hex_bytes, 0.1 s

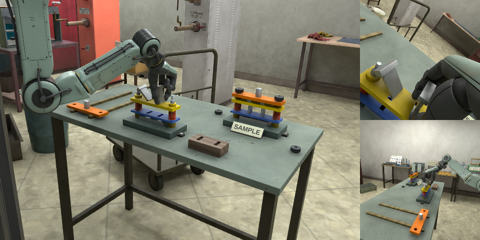R -60 378 1206, 0 100 10, 46 -9 89, 23, tips 18 34 148, 30 73 148, 8 79 149, -14 51 67. Base. Camera 507, 1 36 93, 100 -4 0

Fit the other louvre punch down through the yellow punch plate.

8027FA7F880386A7EAED18008117FC7FA7ED7FE8047F3803800800800800800800
